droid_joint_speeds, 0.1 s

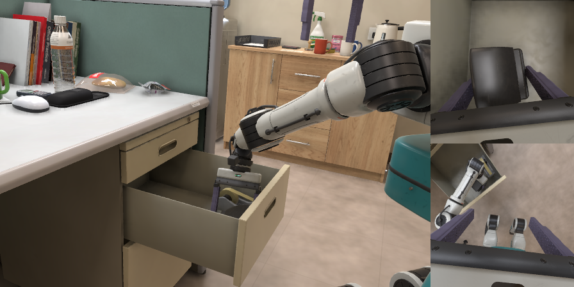R joints 129 -13 -94 43 -54 109 -119, 432 85 579, 0 0 -100, 0 -100 0, 128. L joints 56 18 -74 39 61 -90 -12, 485 286 19, -31 21 -93, 56 83 0, 107. Torso joints 115. Camera -418 703 619, 88 -34 -33, -34 -94 6

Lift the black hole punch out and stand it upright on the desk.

[0.00, 0.00, 0.00, 0.00, 0.00, 0.00, 0.00, 0.00, 0.00, 0.00, 0.00, 0.00, 0.00, 0.00, 0.00, 0.26, 0.000]
